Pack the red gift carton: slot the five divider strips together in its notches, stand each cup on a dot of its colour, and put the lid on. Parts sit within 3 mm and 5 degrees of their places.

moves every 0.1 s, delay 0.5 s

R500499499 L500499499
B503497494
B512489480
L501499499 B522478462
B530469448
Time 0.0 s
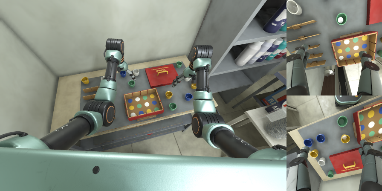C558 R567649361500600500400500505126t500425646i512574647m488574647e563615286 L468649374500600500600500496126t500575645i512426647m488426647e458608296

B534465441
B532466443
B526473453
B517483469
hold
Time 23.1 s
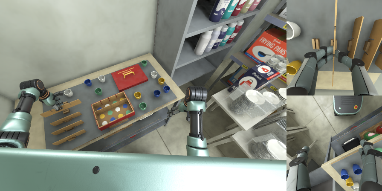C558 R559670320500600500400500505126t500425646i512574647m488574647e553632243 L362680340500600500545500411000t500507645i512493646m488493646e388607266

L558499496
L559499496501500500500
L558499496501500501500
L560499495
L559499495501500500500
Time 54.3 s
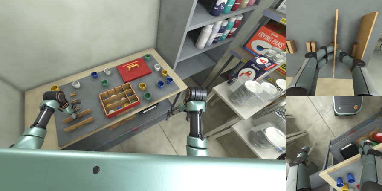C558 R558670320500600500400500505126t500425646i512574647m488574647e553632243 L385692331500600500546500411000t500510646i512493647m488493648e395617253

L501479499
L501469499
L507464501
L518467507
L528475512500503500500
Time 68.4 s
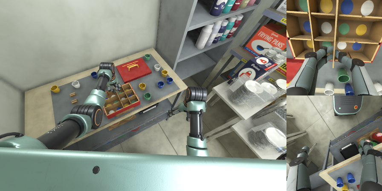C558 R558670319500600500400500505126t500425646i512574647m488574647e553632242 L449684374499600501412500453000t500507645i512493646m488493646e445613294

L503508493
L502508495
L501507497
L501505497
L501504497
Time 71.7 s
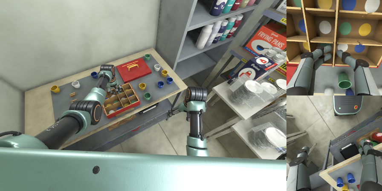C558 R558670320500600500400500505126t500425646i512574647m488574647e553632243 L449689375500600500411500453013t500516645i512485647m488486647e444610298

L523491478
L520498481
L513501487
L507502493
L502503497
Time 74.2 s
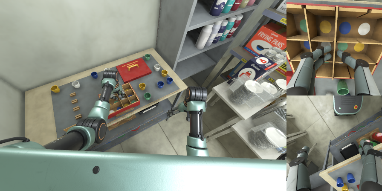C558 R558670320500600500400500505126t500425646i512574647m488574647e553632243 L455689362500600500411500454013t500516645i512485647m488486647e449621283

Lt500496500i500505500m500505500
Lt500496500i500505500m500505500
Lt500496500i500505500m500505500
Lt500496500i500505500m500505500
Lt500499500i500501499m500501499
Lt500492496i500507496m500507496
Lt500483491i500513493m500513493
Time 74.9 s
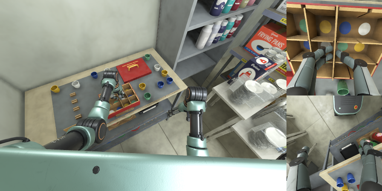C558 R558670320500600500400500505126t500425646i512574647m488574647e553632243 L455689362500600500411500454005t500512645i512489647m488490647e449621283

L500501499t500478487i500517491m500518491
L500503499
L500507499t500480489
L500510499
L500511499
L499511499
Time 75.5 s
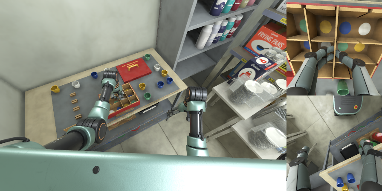C558 R558670320500600500400500505126t500425646i512574647m488574647e553632243 L455689362500600500411500454000t500509645i512493646m488493646e449621283

L499511499
L500509499
hold
hold
hold
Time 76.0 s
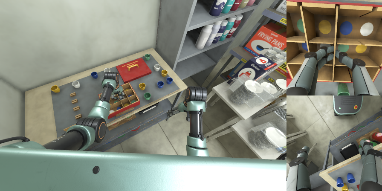C558 R558670320500600500400500505126t500425646i512574647m488574647e552632244 L455692363500600500411500454000t500508644i512494646m488494646e449620285

L499504498
L499500498
hold
hold
L500500498
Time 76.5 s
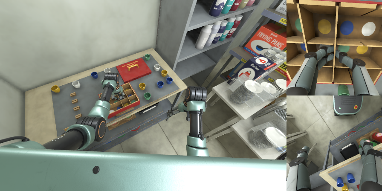C558 R558670321500600500400500505126t500425646i512574647m488574647e552632245 L455693364500600501411500454000t500508644i512494645m488494645e448620287

hold
Lt500485492i500513494m500513494
Lt500495497i500504498m500505498
Lt500501500i500499500m500499500
Lt500502500i500498500m500498500
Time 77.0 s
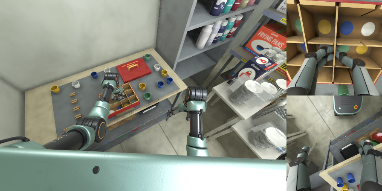C558 R558670320500600500400500505126t500425646i512574647m488574647e552632243 L455693363500600500411500454000t500508644i512494646m488494646e448620284

Lt500503500i500497500m500497500
Lt500504500i500496500m500496500
hold
Li500496500m500496500
L500498499m500497500
L500491499t500501501i500497501m500497501
L500483499
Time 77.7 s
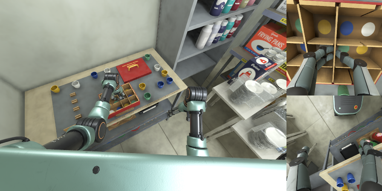C558 R558670320500600500400500505126t500425646i512574647m488574647e553632243 L456693362500600500411500454003t500512644i512491646m488491646e449620284

L500477499t500501501
L500474499t500501500
L500471499
L501471499
L505474501
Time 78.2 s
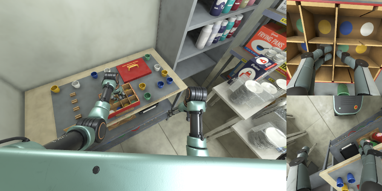C558 R558670320500600500400500505126t500425646i512574647m488574647e553632243 L455691362500600500411500454011t500515645i512486646m488486646e449620284

L509479504
L511488505
L510498504
L506502502
L502503500
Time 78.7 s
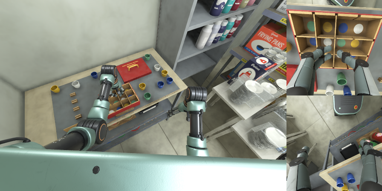C558 R558670320500600500400500505126t500425646i512574647m488574647e553632243 L456677362500600500411500454013t500516645i512486647m488486647e449621283

hold
hold
hold
hold
L489501490500493500500
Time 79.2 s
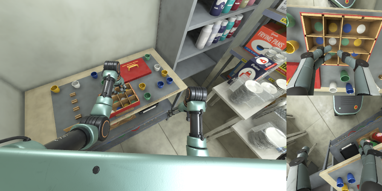C558 R558670320500600500400500505126t500425646i512574647m488574647e552632243 L460674365500600500411500454013t500516645i512486647m488486647e452619285

L477503481500485500500
L466505473500478500500
L459505469500473500500
L455505465500471500500
L455504465500471500500
L456504466500471500500
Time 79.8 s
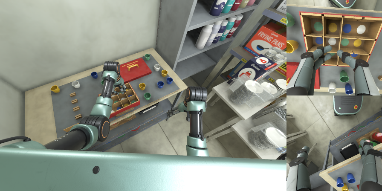C558 R558670320500600500400500505126t500425646i512574647m488574647e552632243 L458675363500600500413500450013t500516645i512486647m488486647e451620284

L456503467500471500500
L456502466499471500500
L456501465499470500500
L456501465500470500500
L456501466500471500500
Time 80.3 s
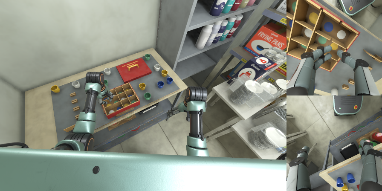C558 R558670320500600500400500505126t500425646i512574647m488574647e553632243 L440677349500600500442500419013t500516645i512486647m488486647e435628268

L457501467500471500500
L460503469500471500500
L468506474500475500500
L477508481500481499500
L488509489500490500500
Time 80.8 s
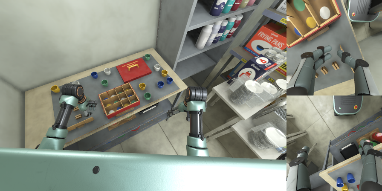C558 R558670320500600500400500505126t500425646i512574647m488574647e553632243 L413679330500600500498500400013t500516645i512486647m488486647e407624250

L497508496
hold
L501500499500500500500
hold
hold
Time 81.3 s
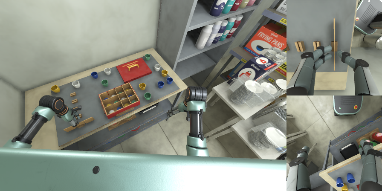C558 R559669320500600500400500505126t500425646i512574647m488574647e553632244 L395681316500600500541500409013t500516645i512486647m488486647e385609238

L501504499
L501509499
L502513500
L501513500
L501511499
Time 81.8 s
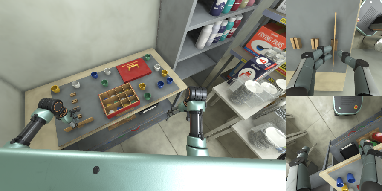C558 R558670320500600500400500505126t500425646i512574647m488574647e553632244 L393684315500600500546500411013t500516645i512486647m488486647e385609237

L501508499
L501504499
hold
hold
hold
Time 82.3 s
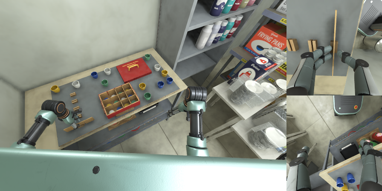C558 R558670320500600500400500505126t500425646i512574647m488574647e553632244 L393690315500600500546500411013t500516645i512486647m488486647e389612238

hold
hold
L501498499
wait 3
Lt500495500i500505500m500506500
hold
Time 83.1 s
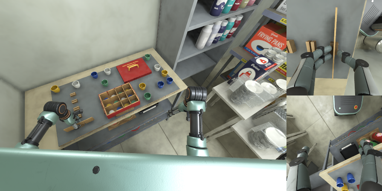C558 R558670320500600500400500505126t500425646i512574647m488574647e553632244 L393692315500600500546500411013t500516645i512486647m488486647e390614238

Li500506500m500506500
Lt500495500i500506500m500506500
Lt500495500i500506500m500505500
Lt500499500i500502499m500502499
Lt500492496i500507496m500508496
Lt500484491i500513493m500514493
Lt500478487i500517491m500518490
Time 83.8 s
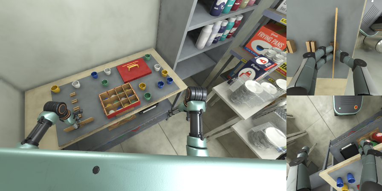C558 R558670320500600500400500505126t500425646i512574647m488574647e553632244 L393692315500600500546500411005t500512645i512489647m488490647e390614238

hold
L501495499i500517492m500518491
L501489499
L501480498
L502470498
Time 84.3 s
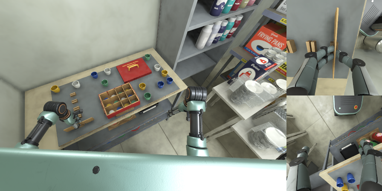C558 R558670320500600500400500505126t500425646i512574647m488574647e553632244 L393692315500600500546500411000t500509645i512493646m488494647e390614238

L505467502
L511470509
L518475515500503500500
L524482519501510500500
L527489520501518500500
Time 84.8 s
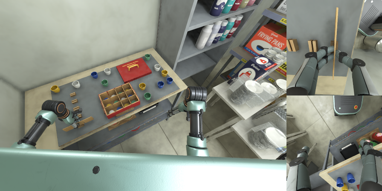C558 R558670320500600500400500505126t500425646i512574647m488574647e553632243 L393688315500600500546500411000t500508645i512494646m488494646e387611237

L528492522501525500500
L528494521501529500500
L527496521501529500500
L527498521501529500500
L527499522502529499500
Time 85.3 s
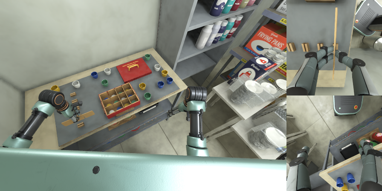C558 R558670320500600500400500505126t500425646i512574647m488574647e553632244 L400674320500600500540500408000t500508644i512494646m488494646e387611242

L528499522502529499500
L528499521502529500500
L528499521502530500500
L527499521501529500500
L527499522501529500500
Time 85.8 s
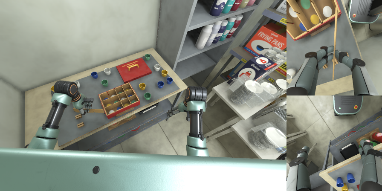C558 R558670320500600500400500505126t500425646i512574647m488574647e553632243 L414672332501600502491502400000t500508644i512494646m488494646e406623253

L527500522502529500500
L526501521502527500500
L524503519501523500500
L518505513501515500500
L508507505501506500500
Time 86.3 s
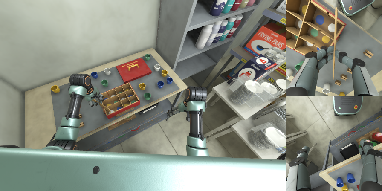C558 R558670320500600500400500505126t500425646i512574647m488574647e553632243 L429672344504600503440504420000t500508644i512494646m488494646e423627265

L502505500
L499502498
L499500498500500500500
hold
hold
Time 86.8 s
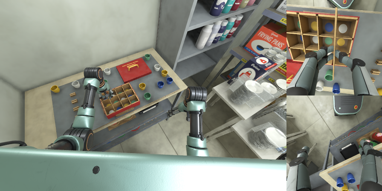C558 R558670320500600500400500505126t500425646i512574647m488574647e552632243 L442674355505600502412506452000t500508644i512494646m488494646e436625274

L500502499501501498500
L500505498501502496500
L499506498
L499506499
L500507499
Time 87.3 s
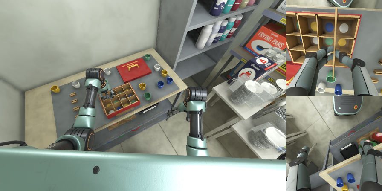C558 R558670320500600500400500505126t500425646i512574647m488574647e553632243 L442675355505600503411506454000t500508644i512494646m488494646e437626275

L501507499
L501504499
L500502499
L500502499500500499500
hold
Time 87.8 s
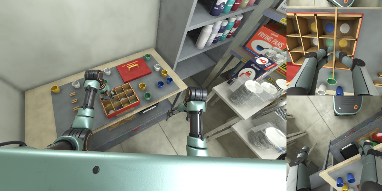C558 R558669320500600500400500505126t500425646i512574647m488574647e553632243 L442678355509600503411509455000t500508644i512494646m488494646e435626274

hold
hold
L500504497
L500509497501499499500
L500514497
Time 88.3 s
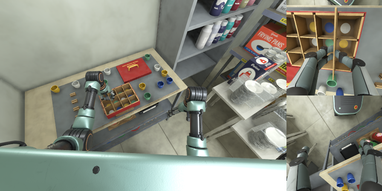C558 R558670320500600500400500505126t500425646i512574647m488574647e553632243 L442680356509600503411510455000t500508644i512494646m488494646e435626274

L500517497
L501519497
L501518498
L500517498t500481490i500518491
L500515498
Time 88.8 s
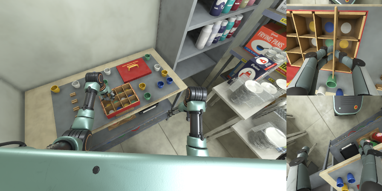C558 R558670320500600500400500505126t500425646i512574647m488574647e553632243 L442682356510599505412511455000t500507644i512494646m488494647e434626273

L501511497
L501507497
L500506498
hold
hold
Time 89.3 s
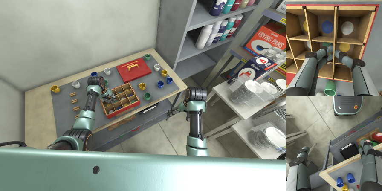C558 R558670320500600500400500505126t500425646i512574647m488574647e553632243 L442690356510599505411511455000t500508644i512494646m488494647e435626274

hold
L500500500500500500500
hold
hold
hold
L500499499
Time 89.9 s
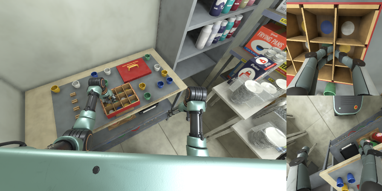C558 R558670320500600500400500505126t500425646i512574647m488574647e552632244 L442692356510599505411511455000t500508644i512494646m488494646e435626274

hold
hold
hold
hold
L500499499
hold
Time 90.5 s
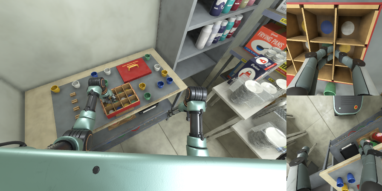C558 R558669320500600500400500505126t500425646i512574647m488574647e553632244 L442691356510599505411511455000t500508644i512494646m488494646e435626274

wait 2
Lt500488494i500511495m500511495
Lt500498499i500502499m500502499
Lt500501500i500499500m500499500
Lt500502500i500498500m500498500
Lt500503500i500497500m500497500
Lt500505500i500494500m500493500
Lt500506501
Lt500503501
Li500498500m500498500
hold
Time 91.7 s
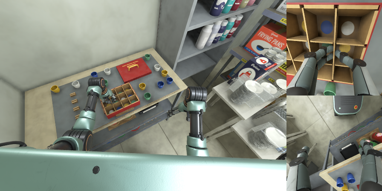C558 R558670320500600500400500505126t500425646i512574647m488574647e553632243 L442691355510599505411511455002t500510645i512491647m488492647e435626273

L500496499
L501490498t500501500
L501481497
L500473498
L500467499
L500464499
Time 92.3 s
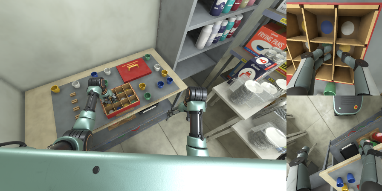C558 R558670320500600500400500505126t500425646i512574647m488574647e553632243 L442691355510599505411511455013t500515646i512486647m488485647e435626273

L500467499
L500474500
L500481499
L500490499
hold
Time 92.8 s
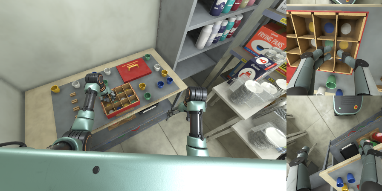C558 R558670320500600500400500505126t500425646i512574647m488574647e553632243 L442681355510599505412512455014t500516646i512486647m488485647e434626272

hold
hold
hold
B502499500
B510497500
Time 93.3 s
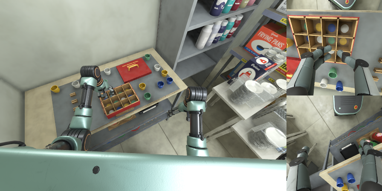C558 R558670320500600500400500505126t500425646i512574647m488574647e553632243 L442669355510599505412511455014t500516646i512486647m488485647e434626274

B523492501
B536488501
B546484501
B552482501
B556480502
B555481502
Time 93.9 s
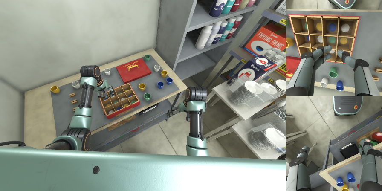C558 R559669321500600500400500505126t500425646i512574647m488574647e553632244 L443668356511599505412512455014t500516646i512486647m488485647e434626275

B550483502
B541486501
B531489501
B518494501
hold
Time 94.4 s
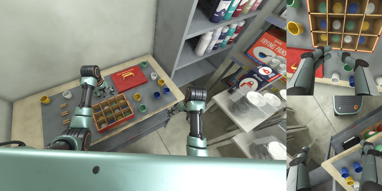C558 R558670320500600500400500505126t500425646i512574647m488574647e551632239 L442669355510599505412511455014t500516646i512486647m488485647e432625270

hold
B500500500
R499503499e501504504 L499503499e501502504
R501512504e501511504 L501512503e501510504
R502519504e501518502 L502519504e501518502
